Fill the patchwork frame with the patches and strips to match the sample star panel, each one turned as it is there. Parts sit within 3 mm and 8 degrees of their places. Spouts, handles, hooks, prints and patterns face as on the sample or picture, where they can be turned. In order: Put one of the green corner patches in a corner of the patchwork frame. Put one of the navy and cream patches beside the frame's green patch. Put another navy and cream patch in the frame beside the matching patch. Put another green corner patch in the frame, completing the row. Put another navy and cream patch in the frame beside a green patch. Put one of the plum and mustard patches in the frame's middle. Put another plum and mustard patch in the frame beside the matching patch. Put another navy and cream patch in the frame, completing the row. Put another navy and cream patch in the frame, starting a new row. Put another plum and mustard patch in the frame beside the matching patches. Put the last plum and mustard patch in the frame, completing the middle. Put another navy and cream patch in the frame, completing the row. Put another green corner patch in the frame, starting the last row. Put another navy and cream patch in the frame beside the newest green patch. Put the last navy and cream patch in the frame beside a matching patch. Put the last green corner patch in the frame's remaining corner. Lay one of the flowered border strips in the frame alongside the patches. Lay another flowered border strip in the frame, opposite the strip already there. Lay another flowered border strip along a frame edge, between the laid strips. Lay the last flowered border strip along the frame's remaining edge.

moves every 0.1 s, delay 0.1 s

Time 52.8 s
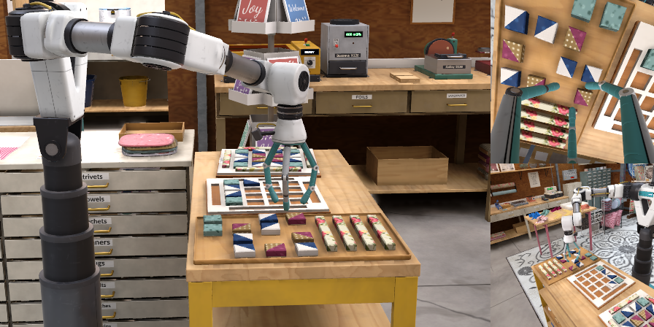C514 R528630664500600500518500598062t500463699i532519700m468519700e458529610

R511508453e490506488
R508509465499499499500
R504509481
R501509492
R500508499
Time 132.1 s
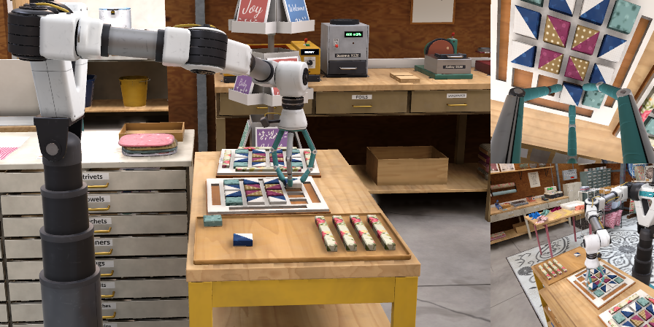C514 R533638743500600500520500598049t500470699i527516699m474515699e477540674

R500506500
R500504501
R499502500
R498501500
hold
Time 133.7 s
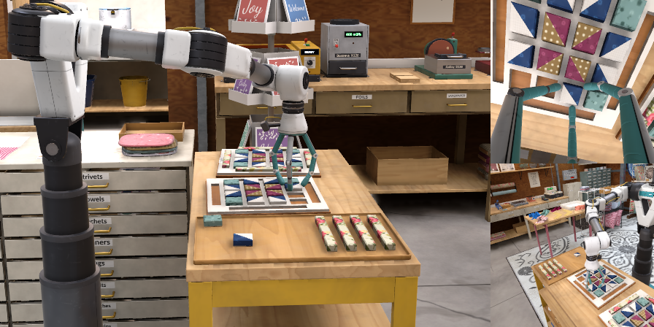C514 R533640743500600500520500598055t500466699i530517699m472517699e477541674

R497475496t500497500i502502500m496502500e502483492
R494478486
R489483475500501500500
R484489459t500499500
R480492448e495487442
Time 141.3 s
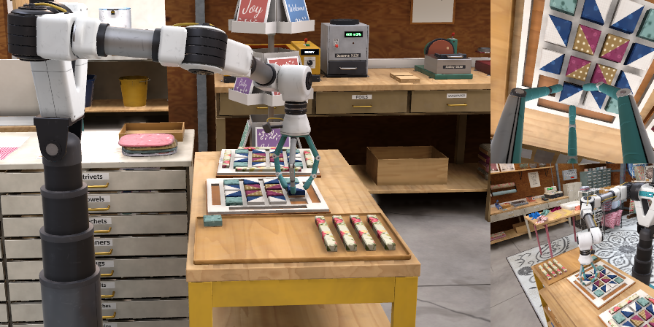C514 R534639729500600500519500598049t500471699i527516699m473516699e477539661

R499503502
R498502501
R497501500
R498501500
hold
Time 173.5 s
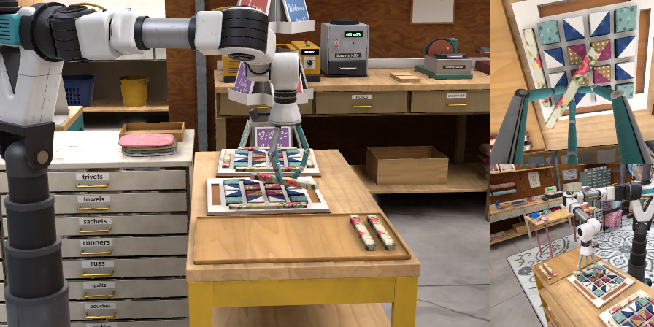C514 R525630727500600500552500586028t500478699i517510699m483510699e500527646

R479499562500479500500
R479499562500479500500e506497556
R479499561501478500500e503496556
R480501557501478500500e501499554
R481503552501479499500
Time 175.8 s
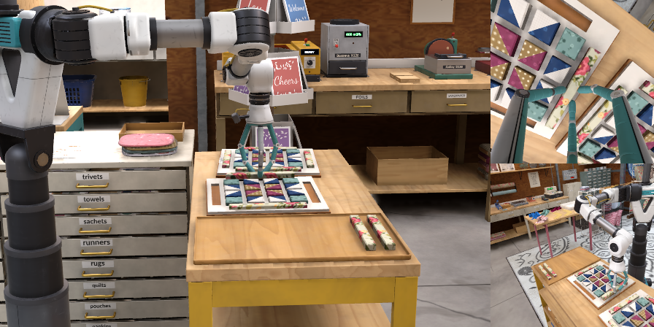C514 R511640769500600500494500600028t500478699i517510699m483510699e501531684

R498501500
R497500498
hold
R499499499
hold
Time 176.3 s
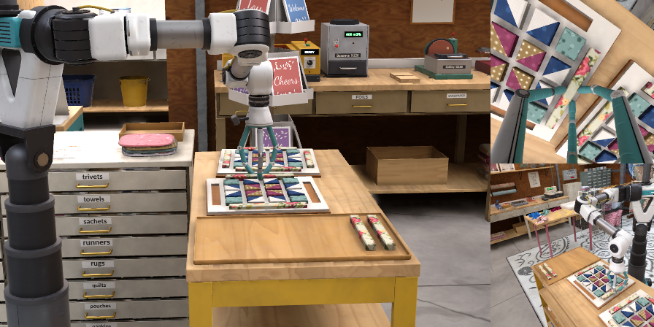C514 R511641768500600500494500600028t500478699i517510699m483510699e501532684

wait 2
R499499500
R499500500
hold
R498500501
hold
R498499500
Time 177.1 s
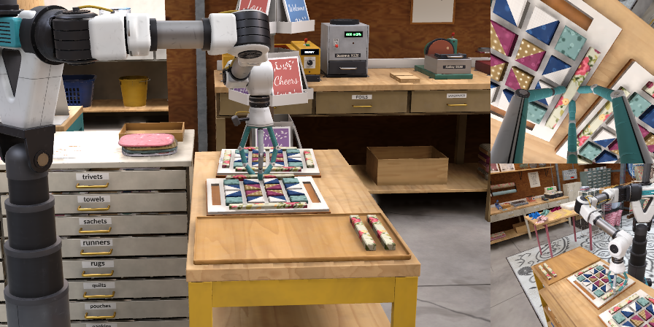C514 R511641769500600500494500600028t500478699i517510699m483510699e501532684

hold
R499499499
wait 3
R498499500t500503500i500498500m500498500
Rt500501500i500499500m500499500
R498500500t500499500i501500500m499500500
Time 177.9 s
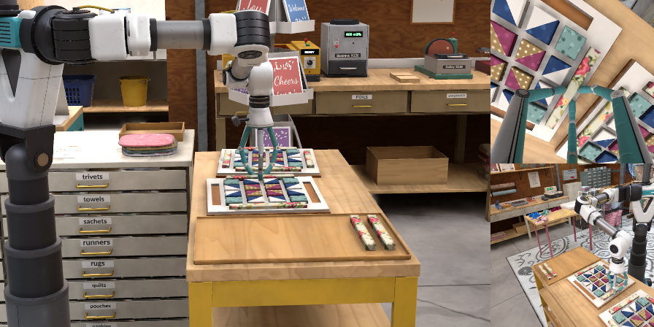C514 R511641769500600500494500600028t500478699i517510699m483510699e501532684

Ri501501500m499501500
Rt500499500i502501500m498501500
R499498500
R499497500
R499495500i502501500m499501500
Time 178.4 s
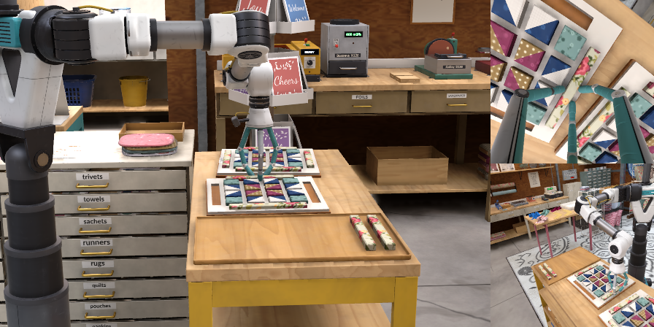C514 R511642769500600500494500600033t500476699i519511699m481511699e501532684

R499490500m498501500
R498484499t500499500i502501500
R499477498500501500500
R501474495500504500500t500497500i503502500m497502500
R506477486500510500500t500497500
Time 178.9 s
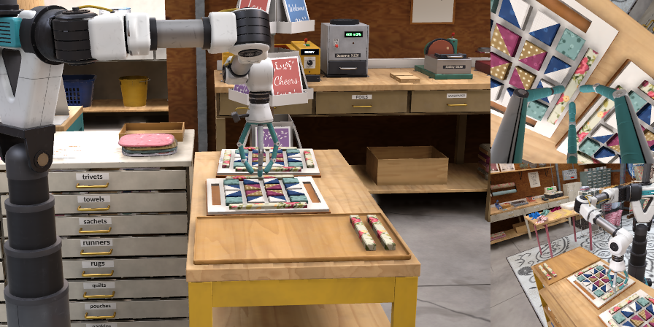C514 R511636768500600500495500600037t500475699i522512699m479512699e502529682

R511482475500515500500
R519488461500519500500
R524492450500521500500e502494456
R527496443500522500500
R528497442500522500500
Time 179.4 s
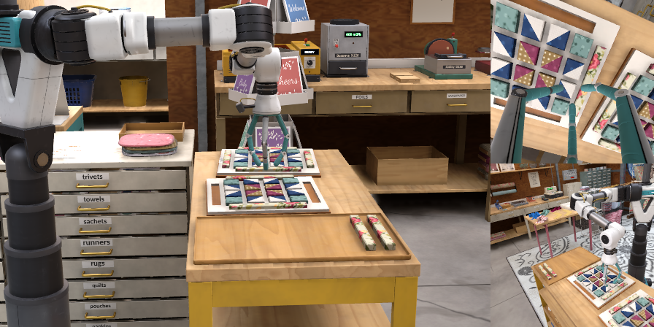C514 R519630754500600500519500598042t500472699i524514699m476514699e503527666

R528498441500521500500
R529498441499521500500
R529498441499521500500
R529498441499522500500e491503458
R529499441500522500500e489503459
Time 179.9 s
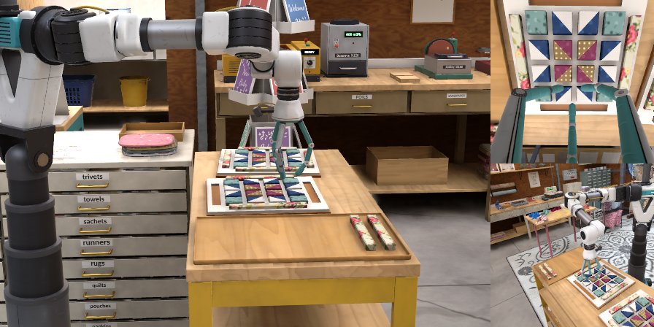C514 R532630729500600500550500587042t500472699i524514699m476514699e500529644

R528499442500522499500e489503463
R528499441500522500500
R528498442499521500500
R529498441499521500500
R529499441499521499500
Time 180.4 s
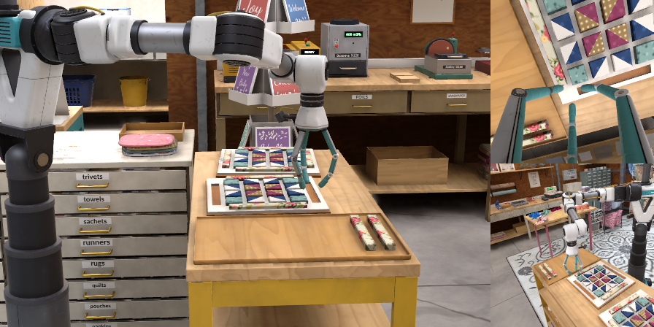C514 R546630703500600500575500566042t500472699i524514699m476514699e495531628

R529498441500522499500
R528499441500522499500
R528498442500522500500
R528500442499522500500
R528502443499521500500
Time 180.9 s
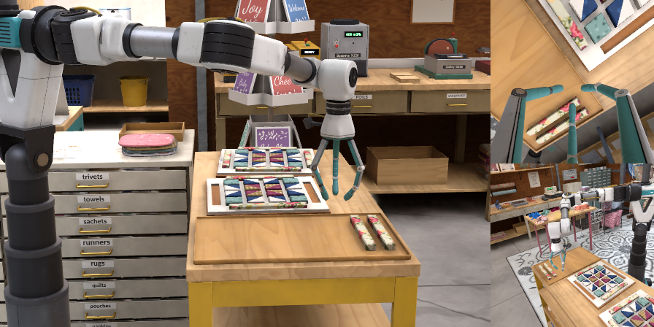C514 R559630678500600501593500538042t500472699i524514699m476514699e490533619

R526505445499521499500
R522507455500520499500
R515509466500518499500
R508510481500512499500
R503510491499507500500
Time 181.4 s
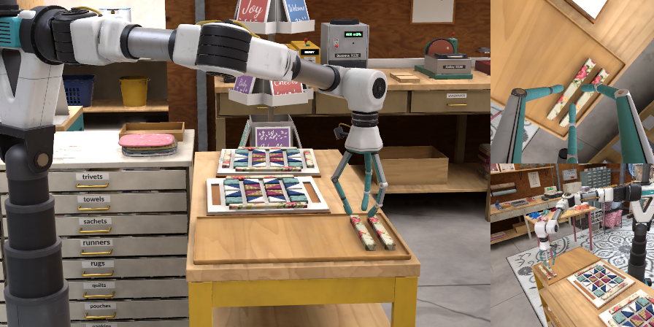C514 R570633657500600500600500509042t500472699i524514699m476514699e489534618

R499508498
R499505500
hold
hold
hold
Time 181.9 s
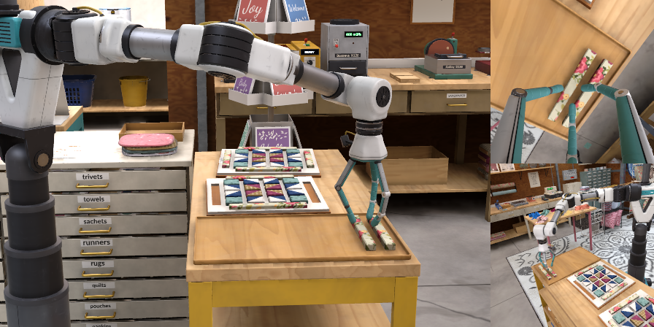C514 R571637656500600500600500505042t500472699i524514699m476514699e490534619

R498504500
R498509499
R498512499
R498511499e505498508
R498508500
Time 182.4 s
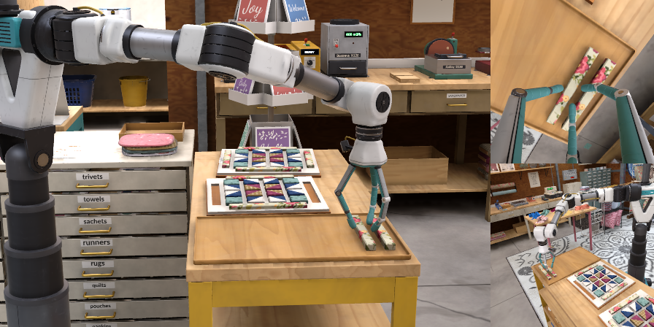C514 R571641656500600500600500505042t500472699i524514699m476514699e491535621

Rt500502500i498499500m501499500
R498500500t500508500i493496500m506496500
Rt500511500i490495500m509494500
Rt500511500i490494500m509495500
Rt500501499i499499499m501499499
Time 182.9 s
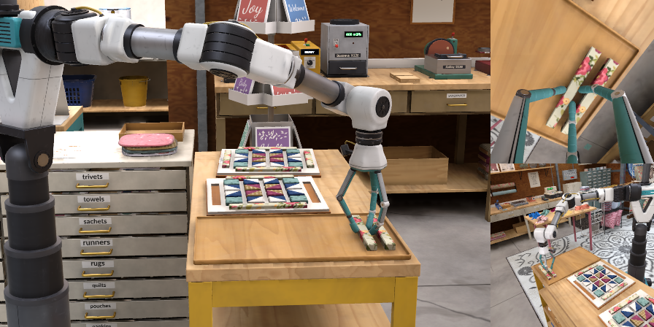C514 R571642656500600500600500505028t500480700i517511700m482511700e491534621

R498498500t500503498i498496498m503497498
R498496500t500504498
R498489500t500507499i495495499m505495499
R498482500m504495499
R497475501
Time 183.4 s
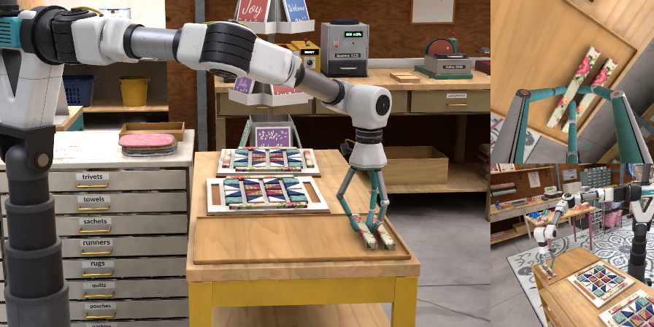C514 R571640656500600500600500505027t500479700i516510699m483510699e491534620

R497472503
R495475511
R492480520
R488487534500499500500
R485491546i497495498m503495499
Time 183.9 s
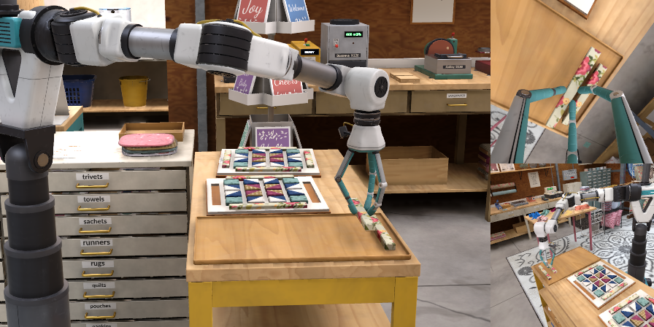C514 R569631662500600500600500505027t500479700i516510699m483510699e490533619

R483495555
R482497559
R482498562
R481498562i495497498m505497498e515493530
R481498561501500500500e514493532
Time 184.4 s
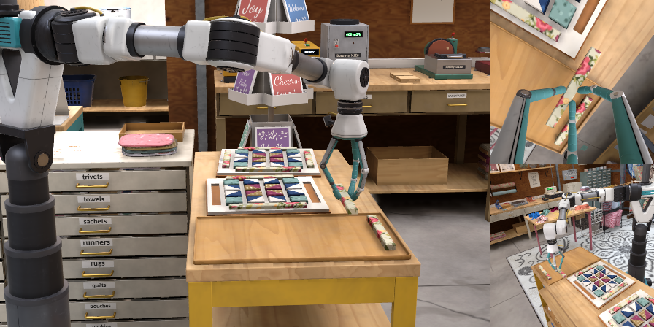C514 R562630687500600499600500506027t500479700i516510699m483510699e495531628

R481498561e514493535
R481498561e513494536
R481499561i496495499m503496499
R482499561
R482499560
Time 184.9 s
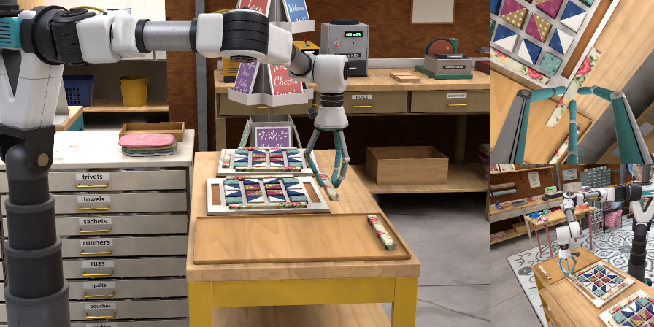C514 R554630714500600500600500506026t500479700i515511699m484511699e500529644

R483501557
R484504552501499500500
R487507540e505502534
R490508528
R494509514
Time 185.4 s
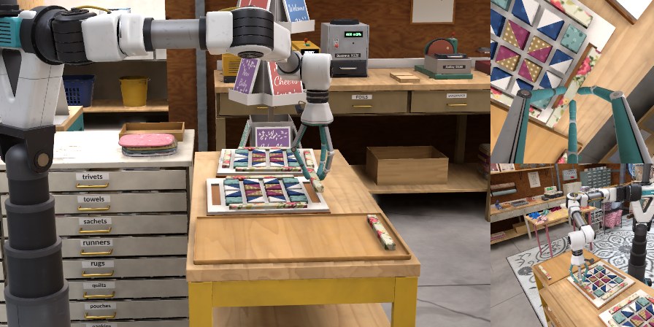C514 R548633735500600500600500506026t500479700i515511699m484510699e503529660

R496510506
R498510501
R499509500
R499507499i497494499
R499504499
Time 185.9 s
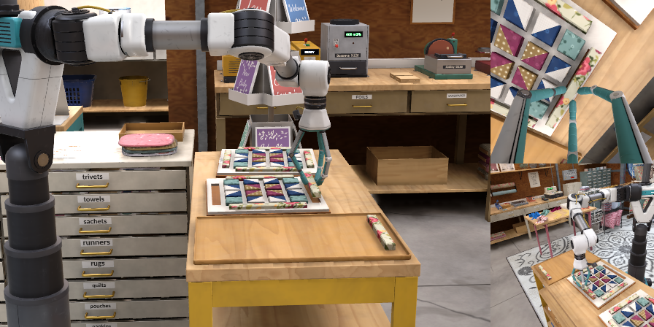C514 R548637736500600501600500506026t500479700i515510699m484511699e503530662

R499501500i496496499m504496499
hold
hold
hold
R498501500499501500500
R497504500
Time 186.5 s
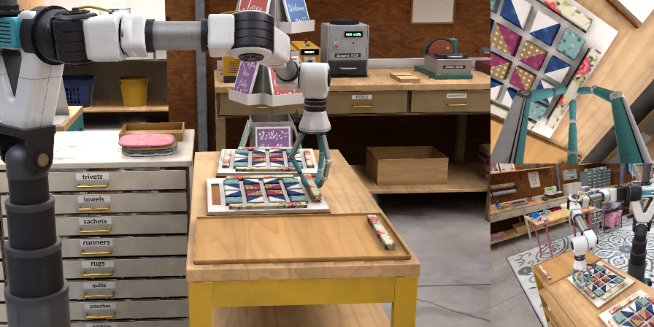C514 R548638737500600501600500506026t500479700i515511699m484511699e503531662

R497505500
R498503500
R498501499
R497500499
hold
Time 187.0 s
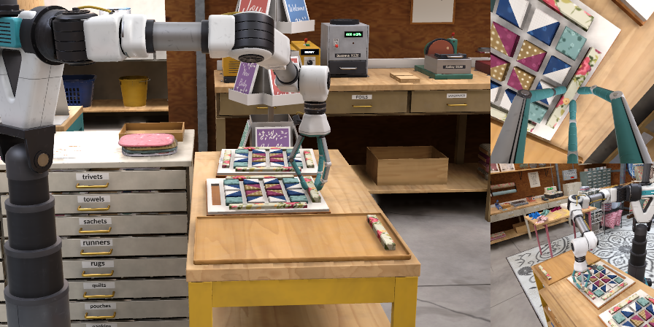C514 R547640736500600500600500506026t500479700i515511699m484511699e503532663

R498499500
hold
hold
R499498500
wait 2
R499499499
hold
R498500500
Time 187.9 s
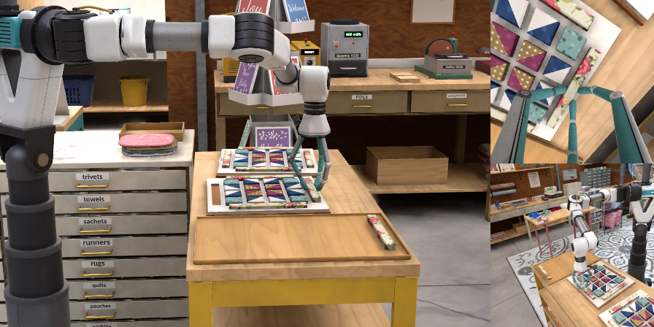C514 R547640736500600500600500506026t500479700i515510699m485511699e503532663

hold
hold
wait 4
R499499499t500503499i498498499m502498499
Rt500499500i500500501m500500501
R498500499i501500500m499500500
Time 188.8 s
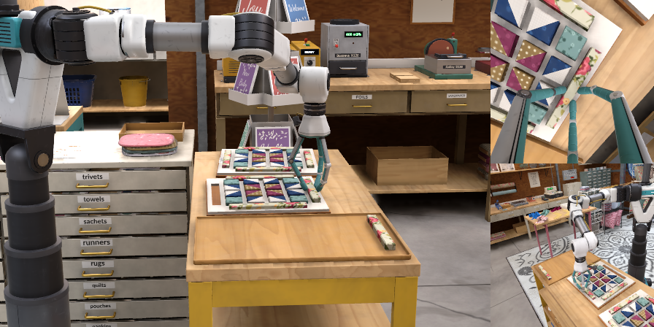C514 R547641736500600500600500506026t500479700i515511699m484511699e503532663

R498499500t500499500i502501500m498501500
Rt500498500
Rt500497500i503501500m497501500
R499497500t500497500i504502500m497501500
R499495500i504501500m497501500
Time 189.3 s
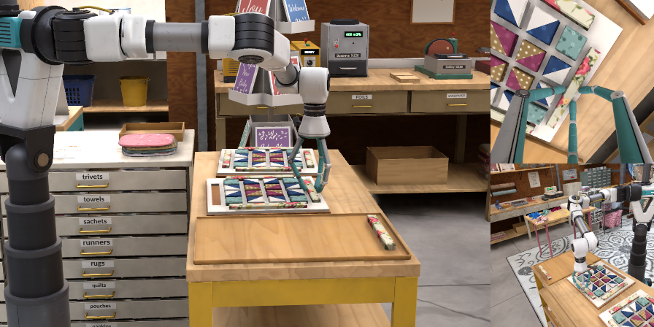C514 R547641736500600500600500506033t500475700i518512700m481512699e503532663

R498490500
R498484499t500501500
R499478498
R500475495t500498500i502501500m497501500e499489493
R505477484i503501500
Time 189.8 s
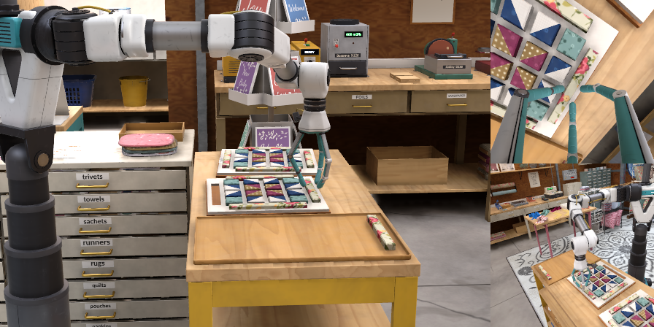C514 R547636736500600500600500506037t500475700i522513700m479513699e503530661

R510482472
R516488456
R521492444
R524495437
R525497435e492503465
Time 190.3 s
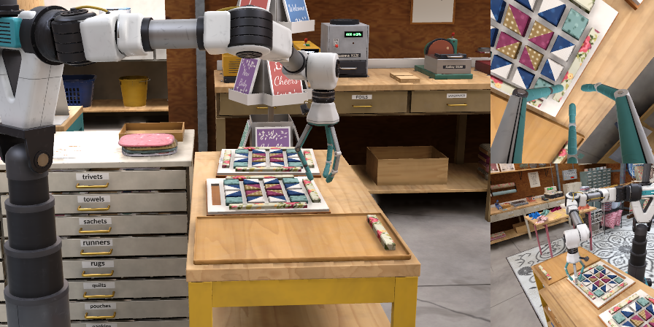C514 R554630720500600500600500506043t500472700i524514700m476514699e501529647

R525498434e491503468
R525498435e492503473
R525499434e492505476
R525498435e493504480
R525498435
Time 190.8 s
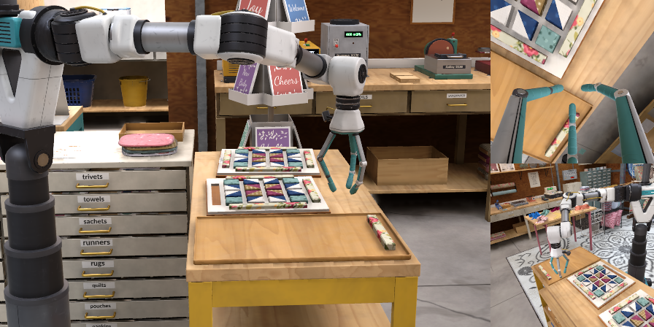C514 R566630692500600500600500506043t500472700i524514700m476514699e497530634

R524499435
R524502436
R523505439499501499500
R518508450
R513509463
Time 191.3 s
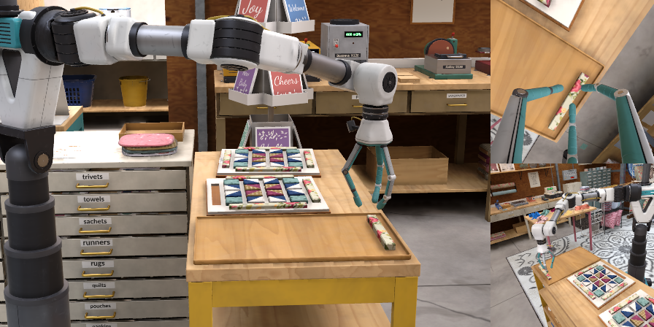C514 R578631664500600500600500505043t500472700i524514700m476514699e495533629

R506510479
R502509490
R499508497
R498505500
hold
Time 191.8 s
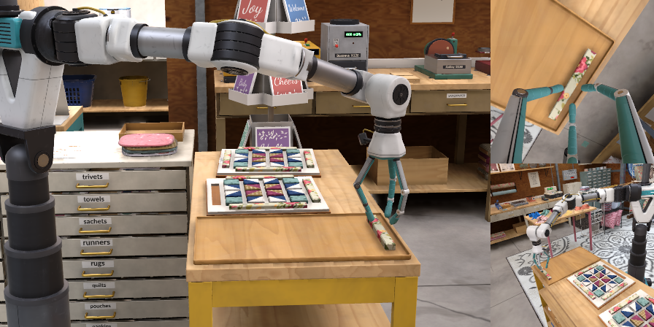C514 R581636657500600500600500505043t500472700i524514700m476514699e496534631

hold
R497498500
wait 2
R497503499
R498508499
R498512499
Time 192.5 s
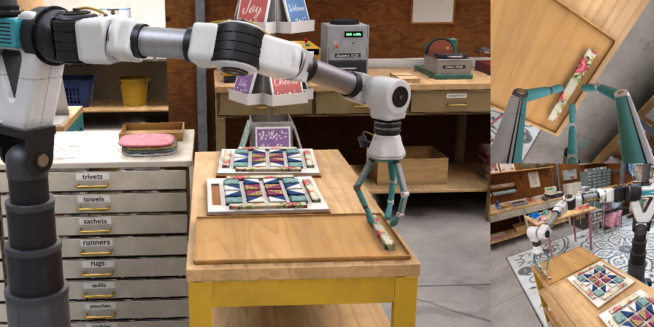C514 R581638657500600500600500505043t500472700i524514700m476514699e496535632

R498511500e506504515
R497508500
R497504500t500504500i497498500m502498500
R497500500t500510500i492495500m507496500
R497498500t500513500i489494500m510494500
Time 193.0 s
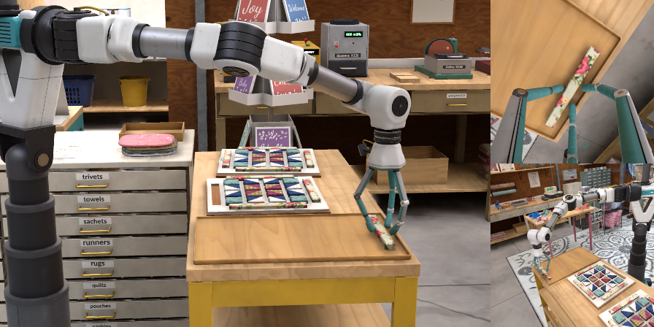C514 R582642656500600500600500505039t500475700i523513700m477513699e497535634

Rt500507499i490494500m510494500
Rt500504498i497497498m502497499
Rt500506497i497495497m503496497
R497495500i498496497m501497497
R497489500t500506498
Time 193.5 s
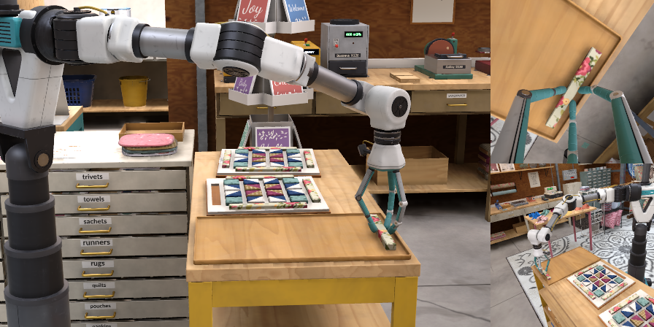C514 R582642657500600500600500505027t500480700i516511699m483511699e497535634

R497481500501499500500i498495499
R497475500500498500500
R496472500500496500500
R493475504500490500500i496497499m503497500
R488480507500484500500
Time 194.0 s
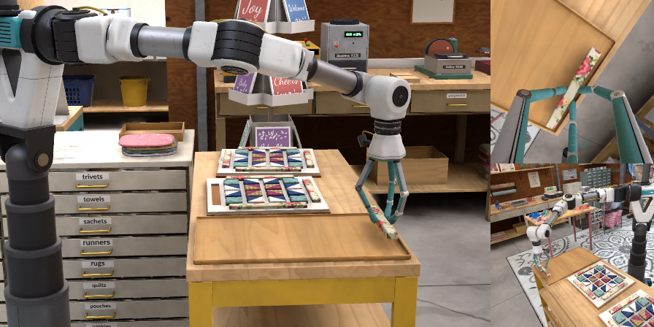C514 R581634657500600500600500508027t500480700i517511699m483511698e495533629

R481487511500479500500
R476491516500477500500
R472495519500477501500
R471497521500477501500
R470498521500476500500
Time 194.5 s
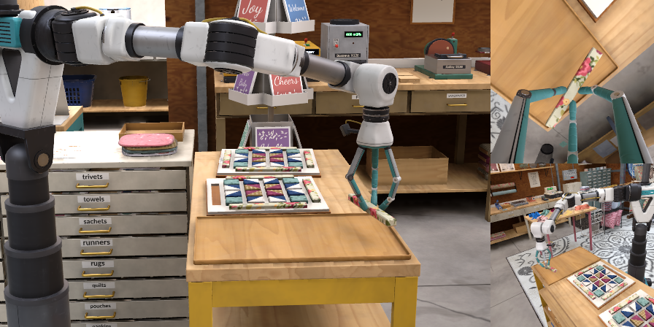C514 R573630663500600500592500538027t500480699i516511699m483511699e491533622

R469498521500476500500t500505499i497495499
R469498521500476500500
R469498521500477501500
R470498522500477501500
R470498521501477501500
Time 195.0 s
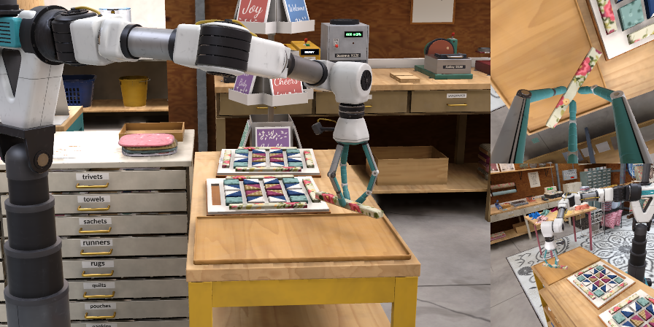C514 R560630672500600500573500569027t500480700i516511699m483511699e489534617

R470499521501476500500
R470499521501476500500
R470499522500476500500
R471498522500477500500
R470498521500477500500
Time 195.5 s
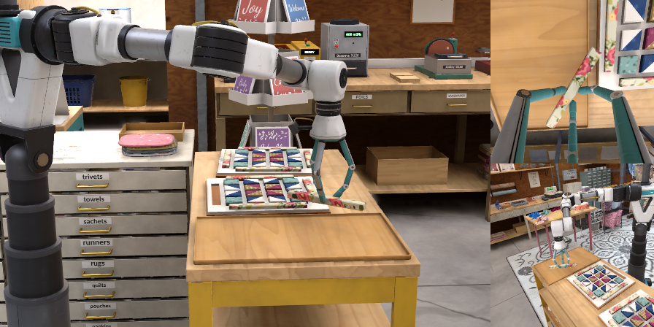C514 R548630681500600500544500590027t500480700i516511699m483511699e487534614

R470498521500477501500
R470498521500476501500
R470499522500476500500m503496498
R470499522500477500500
R470499521500477500500
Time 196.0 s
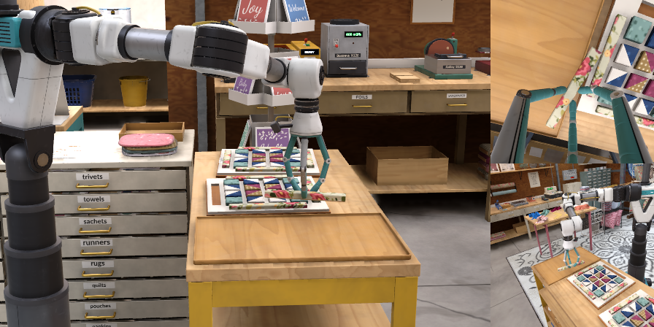C514 R535630690500600500510500600027t500480700i516511699m484511699e487534615

R470498521500477500500
R470498521500476500500
R470498522501476500500
R471499521501476501500
R471499521500477501500
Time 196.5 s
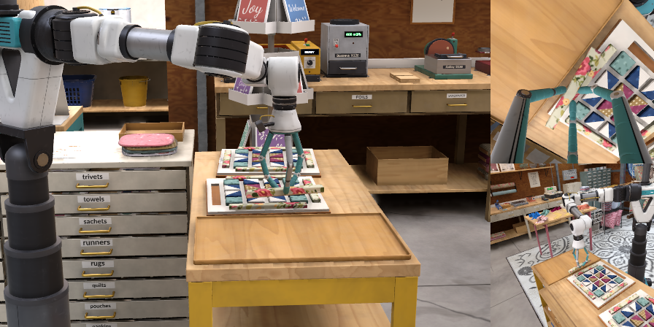C514 R523630700500600500474500597027t500479700i516511699m484511698e489534617

R470499521500477500500
R470498522500477500500
R470498521500476500500
R471499521500476500500
R470499521500476500500
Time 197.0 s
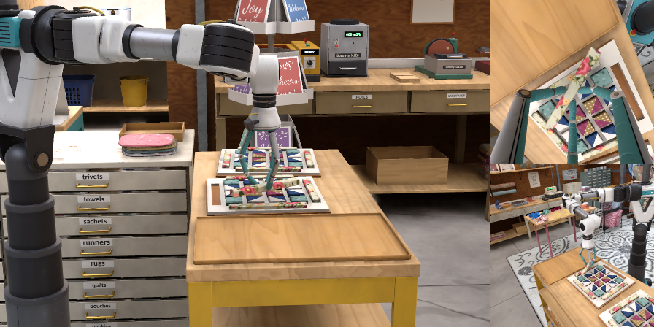C514 R511630709500600500442500581027t500479700i516511699m484511698e492534622

R470499521500477500500
R470498521500477500500i498495498m501496499
R471498521500477500500
R470499522500476500500
R470499521500476500500
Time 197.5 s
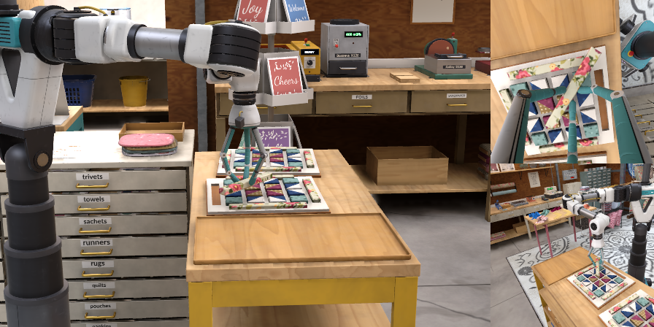C514 R498630718500600500417500556027t500479700i516510699m483510698e495535630

R470499521501476500500e510484524
R471499521501477500500e510479527
R471499521500477500500e509482527
R472502520500476500500
R475504518500477501500
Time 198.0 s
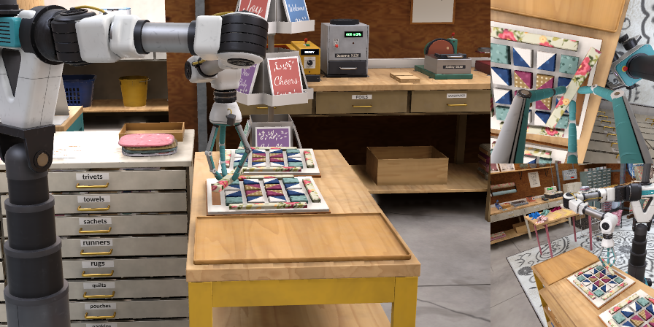C514 R486630727500600500403500523027t500479700i516510699m483510698e500530642

R480507514500478501500
R486508509500481500500
R491510505500486500500
R495511502
R498510501
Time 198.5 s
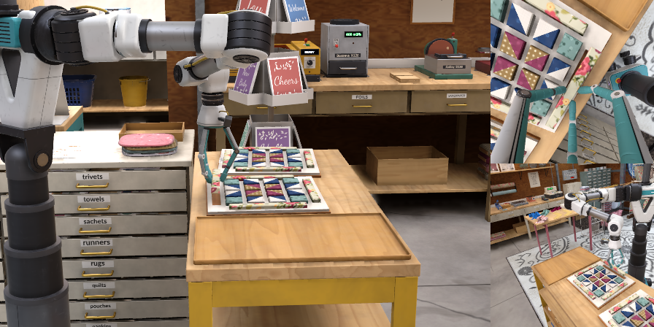C514 R479634732500600500400500495027t500479700i516510699m483510698e501531649

R499509500
R499507499
R498505499
R499502500
hold
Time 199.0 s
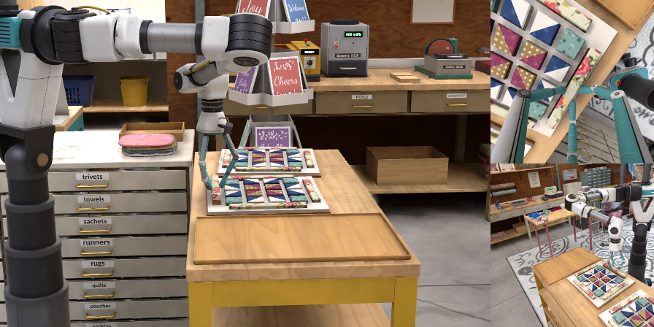C514 R479638732500600500400500494027t500479700i516510699m483510698e501532650

hold
hold
R498502500
R499505500i498496499
R499506500
R499504501
